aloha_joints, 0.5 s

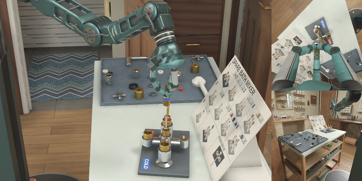R joints 41 67 57 -16 -87 -160, 533 -437 295, 0 0 -100, -41 91 0, 3, tips 0 -10 152, 8 5 153, -8 5 152. Torso joints 696. Base. Camera 382 -1628 956, 4 87 -48, 100 -5 -1
[0.720, 1.168, 0.993, -0.272, -1.511, -2.787, 0.02, 0.000, -0.010, 0.152, 0.008, 0.005, 0.153, -0.008, 0.005, 0.152, 0.696, 0.000, 0.000, 0.000]

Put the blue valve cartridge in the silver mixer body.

[0.721, 1.178, 0.989, -0.271, -1.517, -2.789, 0.00, 0.000, -0.002, 0.147, -0.001, -0.004, 0.147, 0.001, -0.002, 0.146, 0.639, 0.000, 0.000, 0.000]
